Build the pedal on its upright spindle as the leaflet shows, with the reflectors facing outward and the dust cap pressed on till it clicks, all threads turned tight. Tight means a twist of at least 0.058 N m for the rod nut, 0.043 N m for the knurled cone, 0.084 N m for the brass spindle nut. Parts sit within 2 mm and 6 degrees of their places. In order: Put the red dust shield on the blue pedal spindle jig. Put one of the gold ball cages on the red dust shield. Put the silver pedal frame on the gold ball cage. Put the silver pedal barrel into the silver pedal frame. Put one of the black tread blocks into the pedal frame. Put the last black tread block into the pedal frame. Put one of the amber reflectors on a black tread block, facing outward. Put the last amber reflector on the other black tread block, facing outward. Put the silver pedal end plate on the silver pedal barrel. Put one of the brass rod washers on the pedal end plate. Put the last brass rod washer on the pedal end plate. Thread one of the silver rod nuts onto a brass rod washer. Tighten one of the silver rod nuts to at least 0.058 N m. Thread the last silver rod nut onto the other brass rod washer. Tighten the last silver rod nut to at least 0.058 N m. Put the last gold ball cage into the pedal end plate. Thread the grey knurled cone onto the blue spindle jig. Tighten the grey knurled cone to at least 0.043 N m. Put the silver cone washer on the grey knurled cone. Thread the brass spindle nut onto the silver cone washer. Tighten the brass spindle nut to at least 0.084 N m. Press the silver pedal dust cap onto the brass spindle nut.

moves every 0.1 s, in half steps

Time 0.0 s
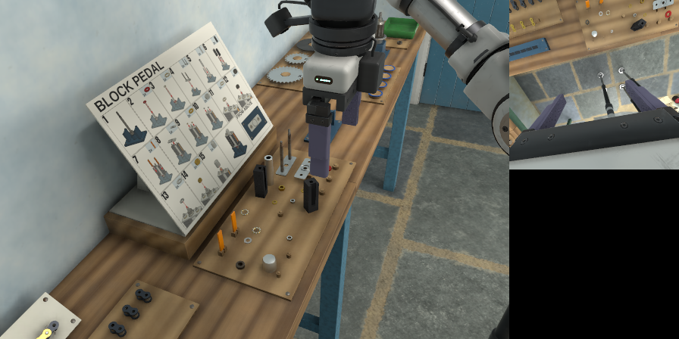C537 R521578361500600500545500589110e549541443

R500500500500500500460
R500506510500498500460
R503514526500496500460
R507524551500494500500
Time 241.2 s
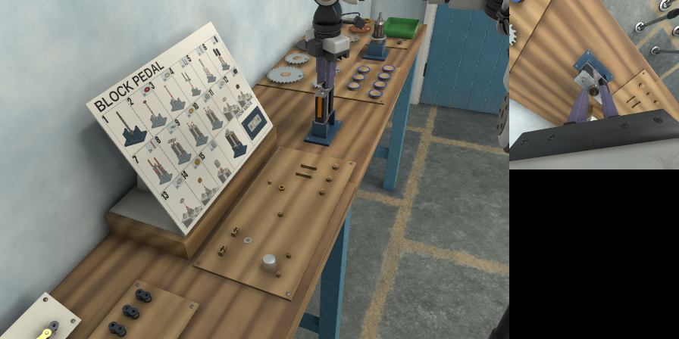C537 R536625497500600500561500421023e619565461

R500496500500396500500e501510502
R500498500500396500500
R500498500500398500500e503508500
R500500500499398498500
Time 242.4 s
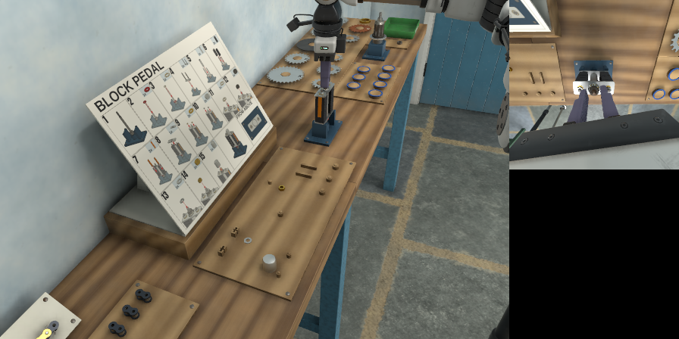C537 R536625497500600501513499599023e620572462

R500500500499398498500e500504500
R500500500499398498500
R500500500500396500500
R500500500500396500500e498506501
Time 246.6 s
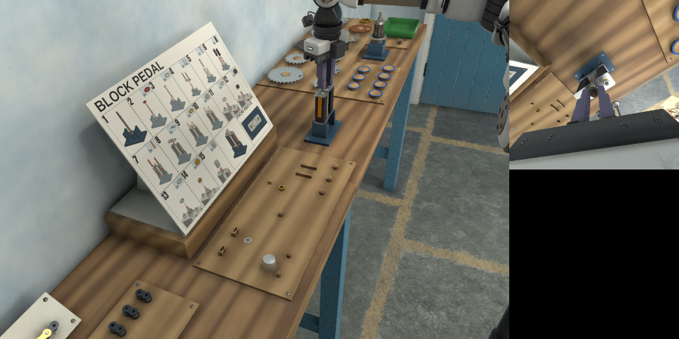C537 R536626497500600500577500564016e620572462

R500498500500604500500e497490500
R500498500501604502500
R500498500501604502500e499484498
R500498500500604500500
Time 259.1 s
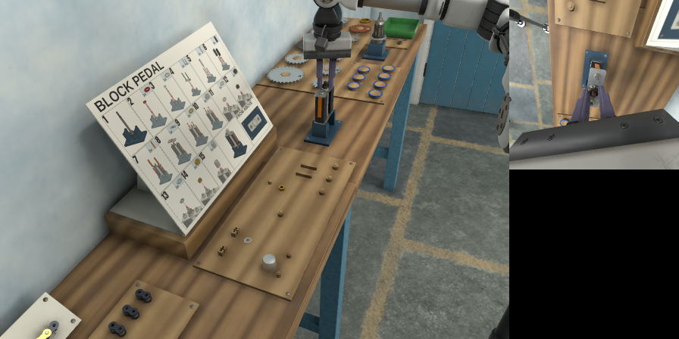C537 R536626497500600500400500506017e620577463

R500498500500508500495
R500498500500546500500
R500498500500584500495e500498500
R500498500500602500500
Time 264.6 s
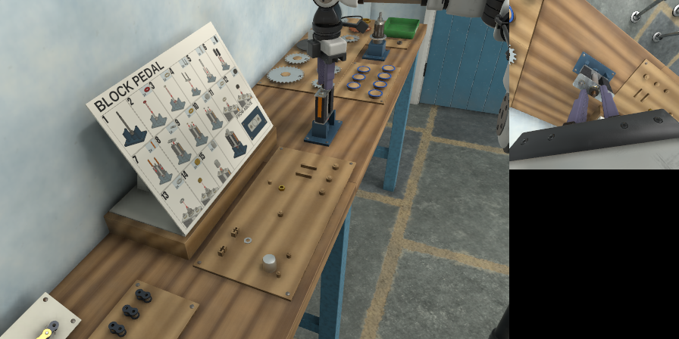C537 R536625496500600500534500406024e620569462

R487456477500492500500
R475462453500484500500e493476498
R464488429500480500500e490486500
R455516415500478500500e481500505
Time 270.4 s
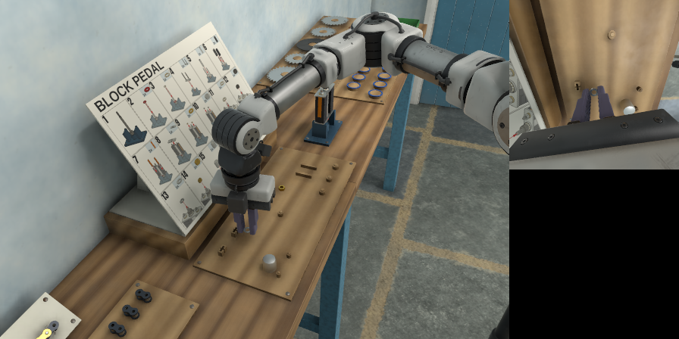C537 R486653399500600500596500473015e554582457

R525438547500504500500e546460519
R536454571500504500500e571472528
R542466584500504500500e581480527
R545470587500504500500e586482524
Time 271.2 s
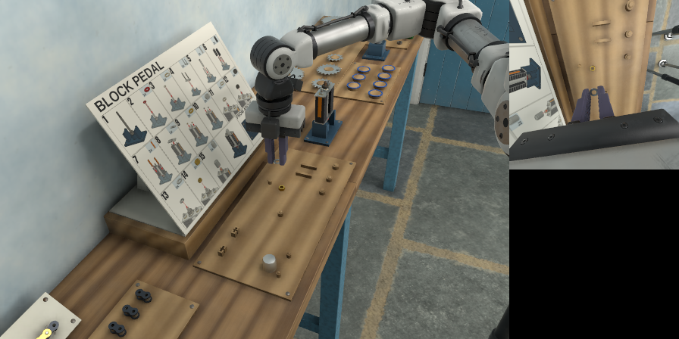C537 R503636432500600500595500468015e586573465

R545472587e572480501
R545474585502504499500
R545474585502504499500
R545472587500504500500
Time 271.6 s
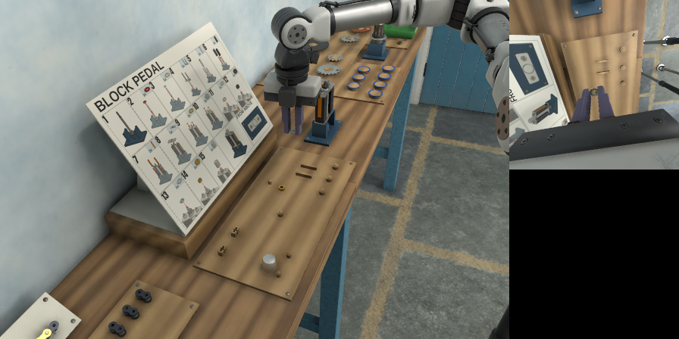C537 R513630451500600500593500464015e602570465

R545472587500504500500e551490493
R545474585500506500500e547486491
R545474585
R545474587502504499500
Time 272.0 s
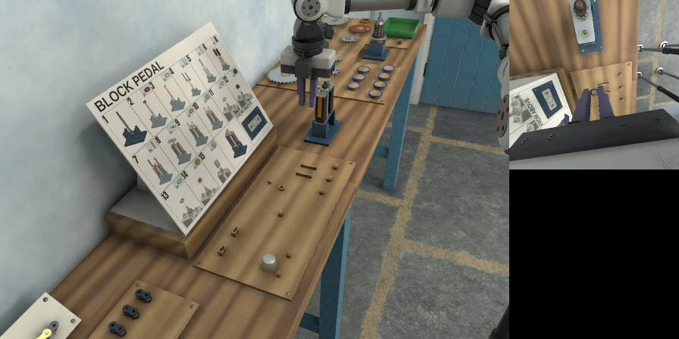C537 R524623472499600500592500461015e613568463

R545472587502506499500
R543472586e522488492
R542476581500504500500e518486493
R539480574500504500500
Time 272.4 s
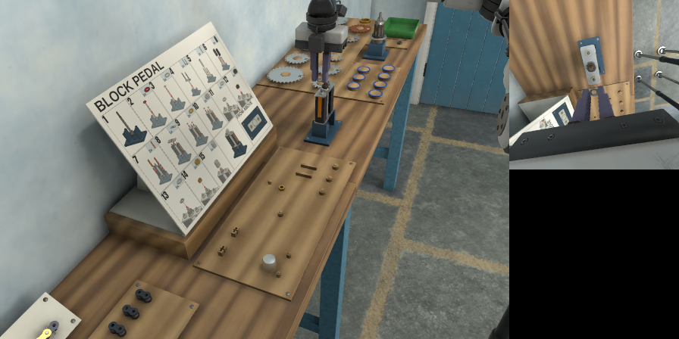C537 R533617490500600500591500458015e618566462

R529492556
R519506536502502499500
R508508517
hold
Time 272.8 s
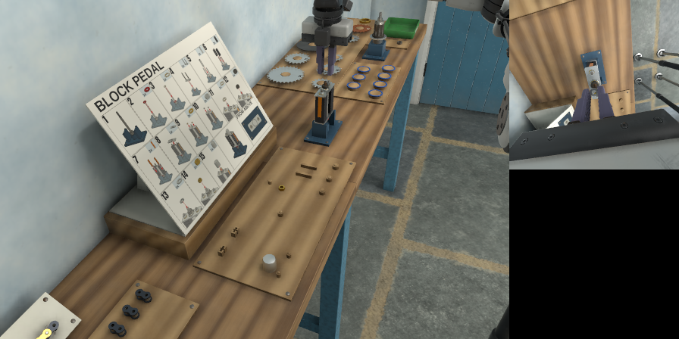C537 R537618497500600500590500457015e619567462

R500500500
hold
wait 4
R500510497
R499522496
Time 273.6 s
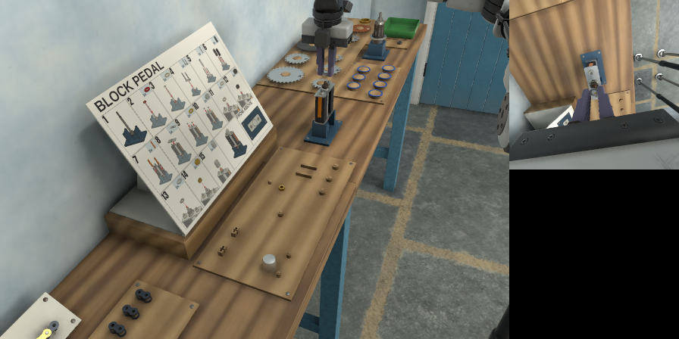C537 R537618497500600500590500457015e619568462

R497522497
R499516498
R500514500
R500514500
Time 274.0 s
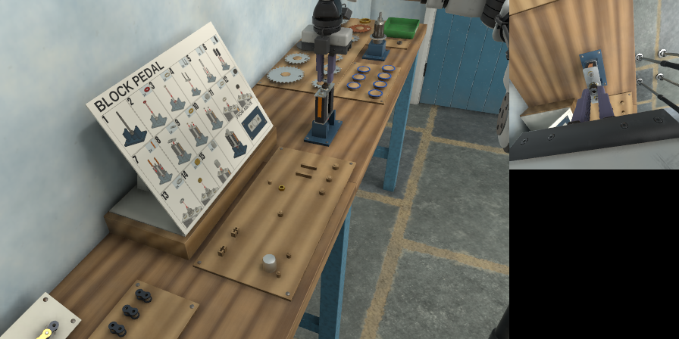C537 R536623496500600500590500457015e619570462

R500514500
R500512500e502496499
Re502496499
R500502500
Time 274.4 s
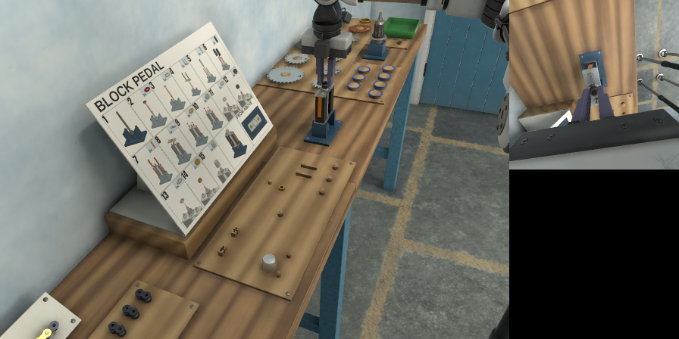C537 R536625496500600500590500457015e620570462

R500502500
R500502500
hold
hold
R500500500500500500511
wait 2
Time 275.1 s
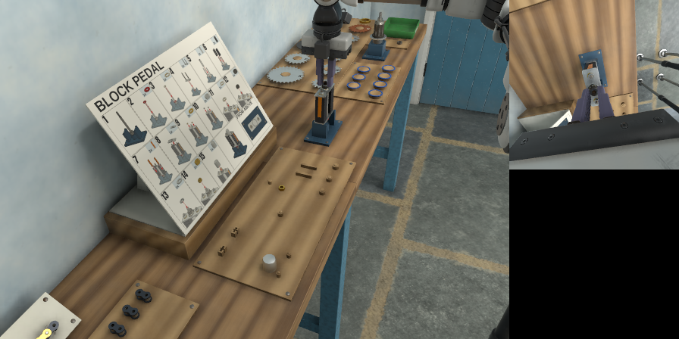C537 R536625496500600500590500457015e620570462

hold
hold
hold
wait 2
R500484500
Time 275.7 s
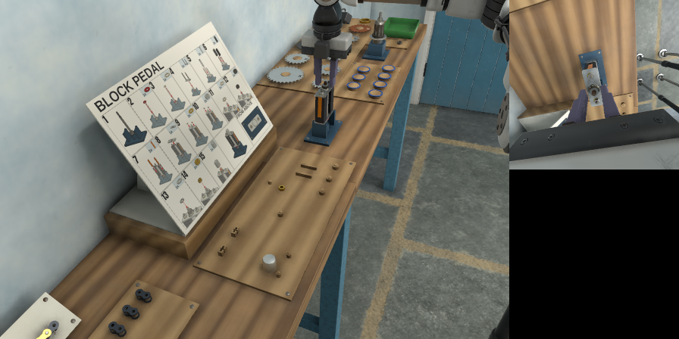C537 R536625496500600500590500457026e620570462

R497468497500496500497
R487466477500476500500
R475476453500454500500e494486499
R465502434500436500500
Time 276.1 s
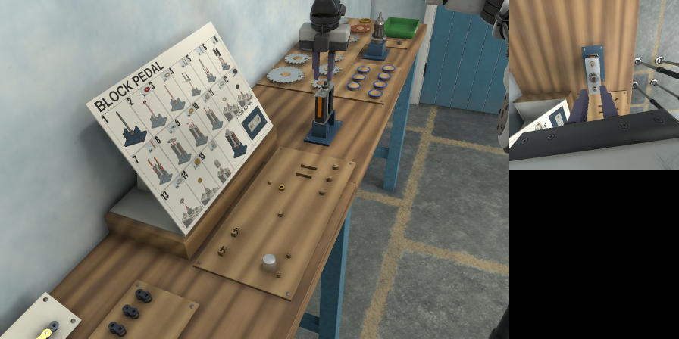C537 R534619491500600501596500474023e619568462

R459528423499426498500
R456542420499424498500e476522509
R455544418500424500500
R456542417500422500500
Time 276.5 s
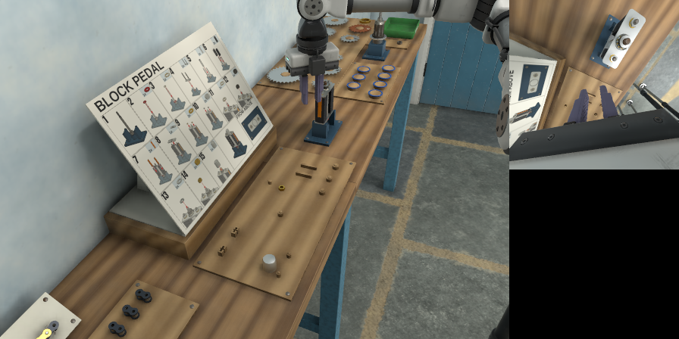C537 R524627474500600501595500530023e614572464

R456542417500422500500
R458544419499424498500e456524509
R458544419499424498500e455518508
R456544420500424500500e447520507
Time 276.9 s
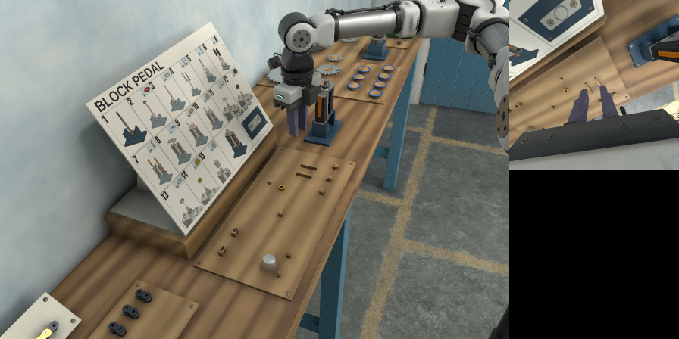C537 R515636456500600501562499578023e604578466

R456546420498424501500e441524504
R461548426497426500500e444524504
R467550437500432500500
R476544458500448500500
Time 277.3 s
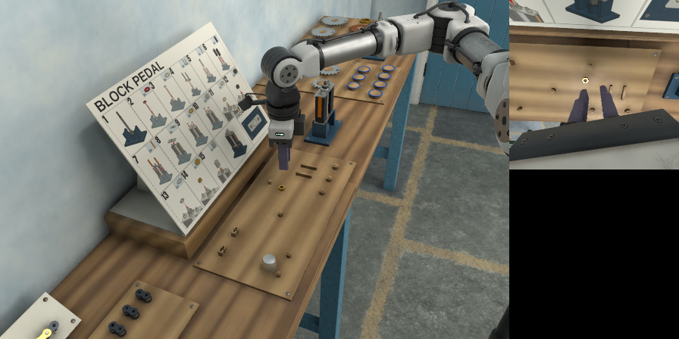C537 R507646440500600500512500599023e592583466

R490536478500466500500
R497518493500484500500
R499506498
hold
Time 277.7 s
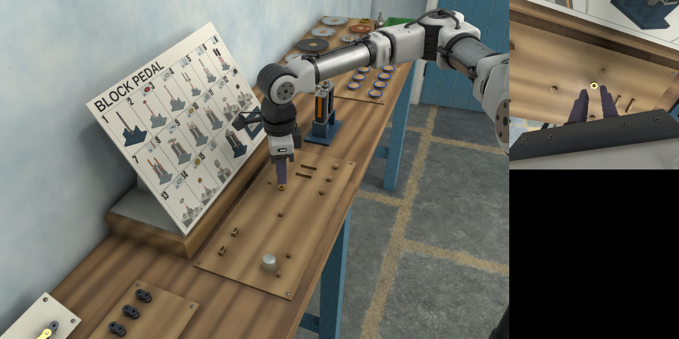C537 R505651437500600500496500600023e590586466

R500500500
hold
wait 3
R500506500
R501514502
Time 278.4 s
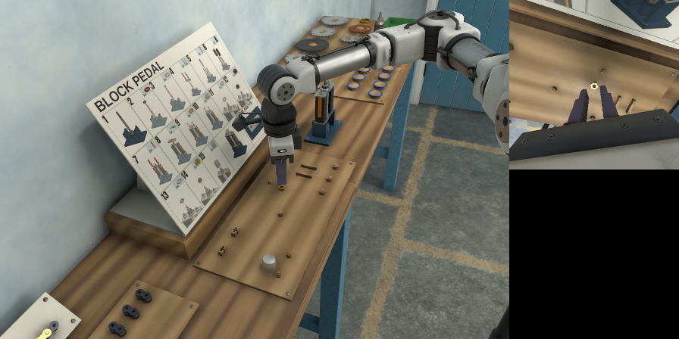C537 R505652437500600500496500600023e590586466

R501524502
R500530500
R500526500
R500518500
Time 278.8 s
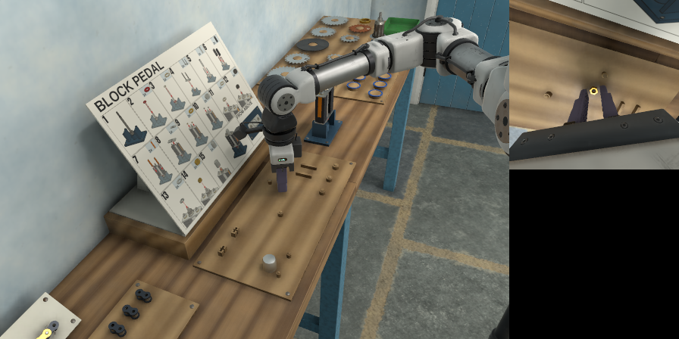C537 R505658437500600500496500600023e590589466

R500510500
R500506500
hold
hold
R500500500500500500495
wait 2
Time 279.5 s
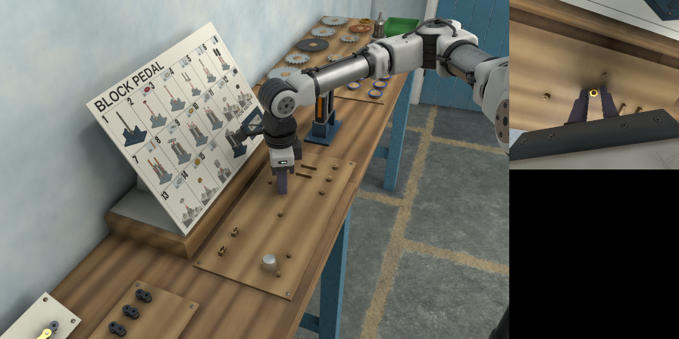C537 R505659437500600500496500600023e590590466

hold
hold
R500500500500500500495
hold
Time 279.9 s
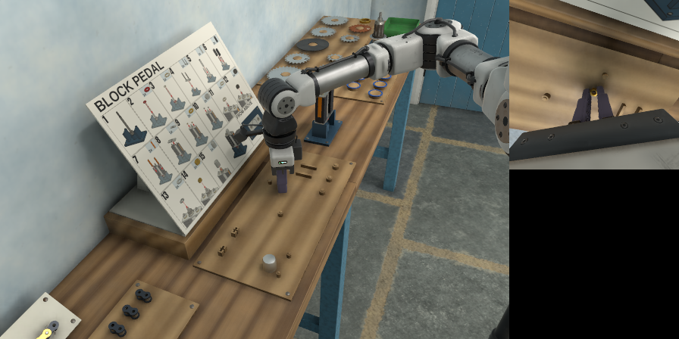C537 R505659437500600500496500600013e590590466

R500500500500500500496
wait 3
R500500500500500500504
hold
hold
R500484500500496500500e501484502
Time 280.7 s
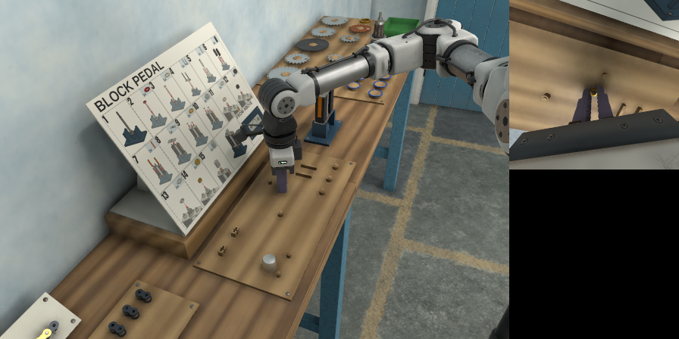C537 R505659437500600500496500600013e590590466

R500466503500488500500e504474502
R507450515500464500500e515466503
R517442530500440500500
R525440547500426500500
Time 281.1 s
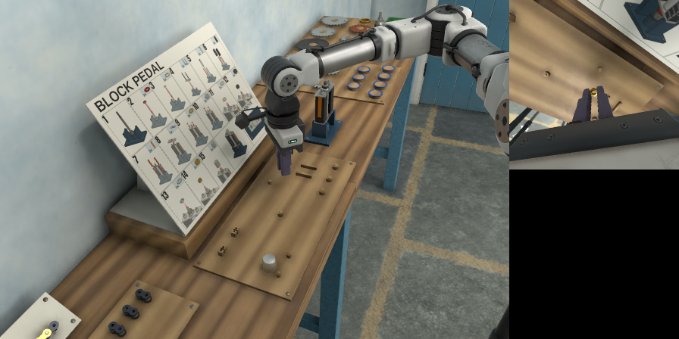C537 R507647442500600500463500593013e593583466

R532444559499420498500
R534452565499418498500e547472498
R537456568500418500500e550474496
R536460571500418500500e545484495
